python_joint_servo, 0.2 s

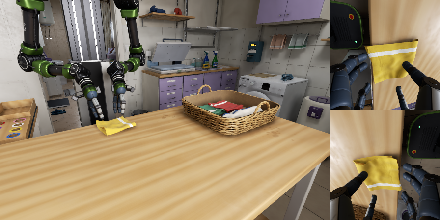R joints -37 -29 119 -33 -43 -126, 361 -62 935, 25 19 -95, -97 0 -25, 79, tips 0 -48 145, 12 48 147, -12 48 147. L joints -44 -26 117 -39 -49 -119, 357 40 934, 25 -16 -96, 97 0 25, 79, tips 0 48 145, 12 -48 147, -12 -47 147. Torso joints 773. Base. Camera 1187 -195 1263, -79 49 -36, 53 85 0
right.servo_j([-0.637, -0.499, 2.072, -0.574, -0.744, -2.198])
right.gripper.move(0.079)
right.move_thumb(0.000, -0.048, 0.145)
right.move_index(0.012, 0.048, 0.147)
right.move_middle(-0.012, 0.048, 0.147)
left.servo_j([-0.761, -0.456, 2.045, -0.681, -0.850, -2.083])
left.gripper.move(0.079)
left.move_thumb(0.000, 0.048, 0.145)
left.move_index(0.012, -0.048, 0.147)
left.move_middle(-0.012, -0.047, 0.147)
torso.move(0.773)
base.move(0.000, 0.000, 0.000)

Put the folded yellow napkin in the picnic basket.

right.servo_j([-0.671, -0.523, 2.081, -0.620, -0.744, -2.136])
left.servo_j([-0.798, -0.477, 2.053, -0.727, -0.858, -2.028])
left.move_index(0.012, -0.047, 0.147)
